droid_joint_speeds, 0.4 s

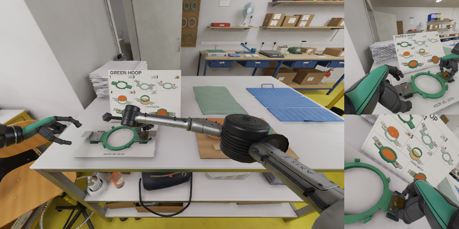R joints 74 -4 -89 71 37 -82 84, 506 142 46, 0 0 -100, 100 -10 0, 16, tips 16 25 124, 15 68 125, 7 45 69, -10 41 62, -21 40 56. L joints 70 101 -91 102 157 -28 -42, 436 411 123, 22 -57 -79, -97 0 -26, 66, tips 15 -6 124, 24 -87 125, 6 -87 126, -10 -41 66, -21 -39 60. Torso joints 424. Base. Head 0 38. Camera 88 -1 496, 78 0 -62, 0 -100 0

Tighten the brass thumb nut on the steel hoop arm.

[0.00, 0.00, 0.00, 0.00, 0.00, 0.00, 0.00, 0.93, -0.046, 0.024, 0.000, 0.042, -0.021, 0.000, 0.000, 0.000, 0.000, 0.000, 0.000, 0.000, 0.000, 0.000, 0.000, 0.00, 0.00, 0.00, 0.00, 0.00, 0.00, 0.00, 0.31, 0.000, 0.000, 0.000, 0.000, 0.000, 0.000, 0.000, 0.000, 0.000, 0.000, 0.000, 0.000, 0.000, 0.000, 0.000, 0.000, 0.000, 0.000, 0.000, 0.00, 0.00]
